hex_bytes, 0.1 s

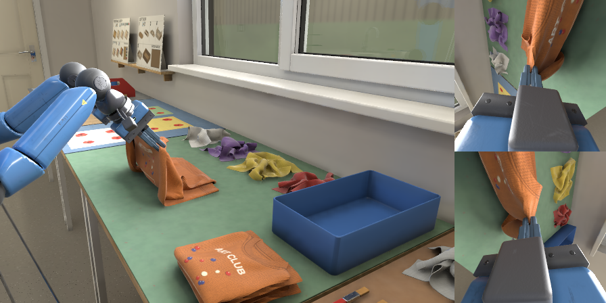R -180 285 904, 56 75 36, 63 -66 40, 4. L -293 285 1084, 56 75 36, -63 67 -40, 4. Base. Camera 1209, 0 32 95, 100 0 0

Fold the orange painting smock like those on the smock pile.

80376C80980E7F5807FFF80289280A7EB7F8809FEF800800800
